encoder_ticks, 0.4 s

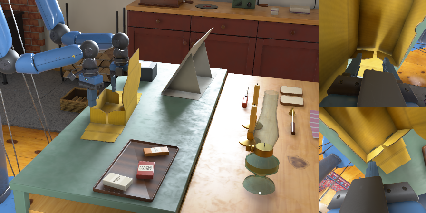R joints -15 5 100 -2 -104 -47, 457 -125 98, 3 -3 -100, 88 -48 4, 0. L joints -15 16 82 0 -97 -75, 524 100 80, 2 0 -100, -100 0 -2, 64. Torso joints 768. Base. Camera 999 -1733 819, -15 91 -40, 98 17 3
1880,2104,3186,2021,867,1510,0,1881,2231,2982,2044,943,1193,64,768,0,0,2048

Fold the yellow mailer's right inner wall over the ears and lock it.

2023,2152,3090,2005,896,1696,0,1884,2237,2952,2048,957,1190,65,767,0,0,2048
